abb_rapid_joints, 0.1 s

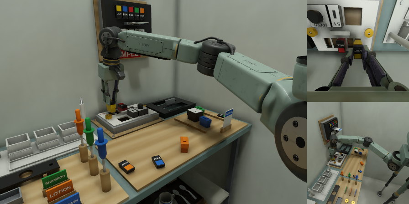R joints 28 101 -84 68 -88 90 -146, 891 85 109, 20 3 -98, -13 99 0, 23. Torso joints 614. Base. Camera 174 327 343, 80 -50 -32, -54 -84 -1
MoveAbsJ [27.7,101.3,-84.2,68.4,-88.2,89.6,-146.0], vmax, fine, tool0;
g_MoveTo 22.9;
Set_torso [613.5];
Set_base [0.0,0.0,0.0];

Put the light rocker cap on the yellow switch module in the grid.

MoveAbsJ [28.1,100.7,-84.5,69.1,-88.5,88.7,-146.1], vmax, fine, tool0;
g_MoveTo 13.2;
